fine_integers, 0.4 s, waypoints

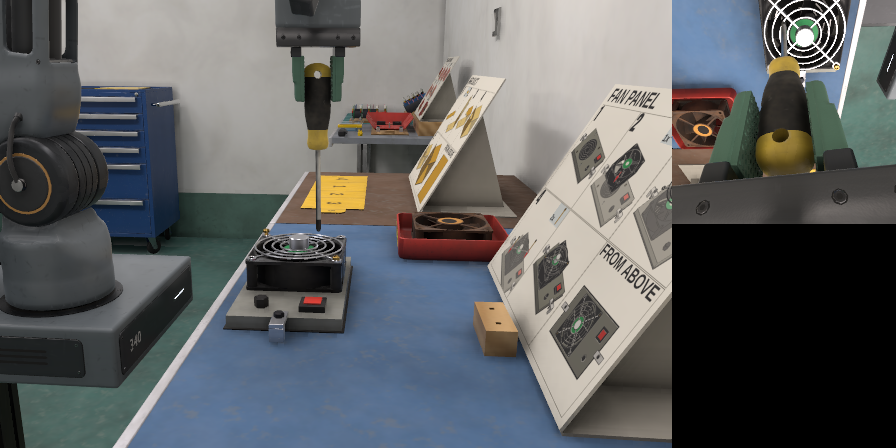R 417 -23 258, 0 0 -100, -99 -17 0, 31. Base. Camera 503 -768 288, -8 97 -25, 100 9 1
41735,-2291,25787,-23959,20258,-23,3130,0,0,0

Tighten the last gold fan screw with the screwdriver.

39179,258,25880,-28098,14017,52,2180,0,2,1
